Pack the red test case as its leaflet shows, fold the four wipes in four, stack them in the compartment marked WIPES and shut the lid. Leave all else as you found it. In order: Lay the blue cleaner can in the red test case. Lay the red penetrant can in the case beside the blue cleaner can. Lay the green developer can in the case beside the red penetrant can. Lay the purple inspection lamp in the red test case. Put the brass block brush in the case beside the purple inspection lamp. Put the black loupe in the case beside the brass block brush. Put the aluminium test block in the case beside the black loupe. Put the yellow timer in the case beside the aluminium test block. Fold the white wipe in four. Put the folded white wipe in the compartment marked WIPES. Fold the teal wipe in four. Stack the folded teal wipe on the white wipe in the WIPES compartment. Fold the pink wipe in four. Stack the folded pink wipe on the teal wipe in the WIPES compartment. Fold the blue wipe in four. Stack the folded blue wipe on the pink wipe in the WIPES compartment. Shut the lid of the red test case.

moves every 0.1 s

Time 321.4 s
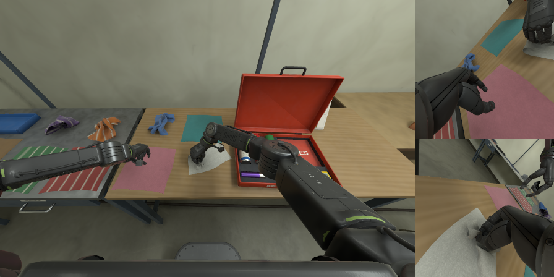C549 R487655345500600500410500457000t515531603i517545605m506539606r489539602l476540592e550585303 L430635335500600500483500401015t513480605i512441606m505463562r492466556l482467550e377559264 E500549

R501497498t498490501i501515501m497516501r499519502l497522502
R501496498t498478501i500522501m499532501r500528500l499528500
R500494498t499475502i500523501m499528500r500522499l502525498
R499492498t500484501i500514500r502511499l503512498
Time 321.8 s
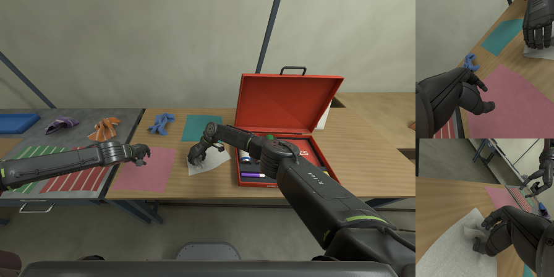C549 R487654344500600500410500457045t513511605i517568606m504569606r488567603l475570593e551585303 L430635335500600500483500401015t513480605i512441606m505463562r492466556l482467550e377559264 E500549

R497490497r501507499l502507499
R496488496t500498500
R495487496
R494487496l500501499
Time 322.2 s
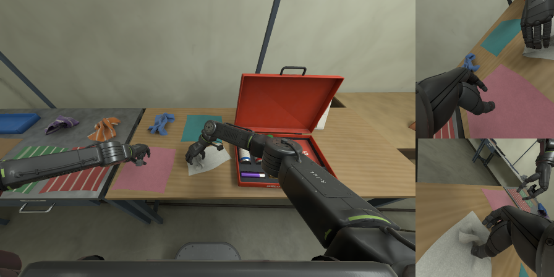C549 R486651344500600500410500457052t513507605i518571605m503572606r489571602l476574592e552584303 L430635335500600500483500401015t513480605i512441606m505463562r492466556l482467550e377559264 E500549

R495488496
R496490496
R498493497
Rl500502499
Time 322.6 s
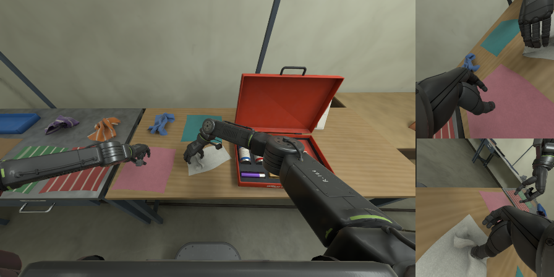C549 R484648343500600500410500457052t513507605i518571605m503572606r489572602l477572593e553582304 L430635335500600500483500401015t513480605i512441606m505463562r492466556l482467550e377559264 E500549

hold
hold
R504500499500501500500t500502500i500498500m500497500r500497500l499501499
R507502500t500505500i500496500m500495500r500495500l499499499
R512504501500502500500i500496500r500496500l499500499
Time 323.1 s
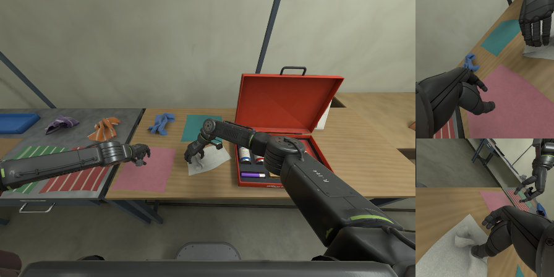C549 R485648343500600500409500458046t513510605i518568605m503568606r489568602l477569593e553582304 L430635335500600500483500401015t513480605i512441606m505463562r492466556l482467550e377559264 E500549

R514506502t500502500i500499500m500499500l500499499
R516507502499502501500t500509499i500495499m500497499l500500498
R515507501499502501500t500502500i500498500m500498500l499503498
R512508501t500499500i501500500m500499500l499501499
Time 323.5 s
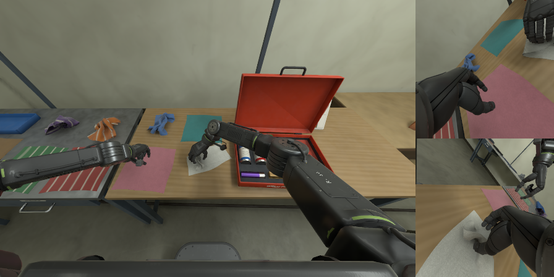C549 R489650344499600499408499460038t513515604i518565605m503566605r489567602l477569592e556584303 L430635335500600500483500401015t513480605i512441606m505463562r492466556l482467550e377559264 E500549

R508510500t500497500i500502500m500501500l499501499
R505511499i500501500
R503511499
R502510499
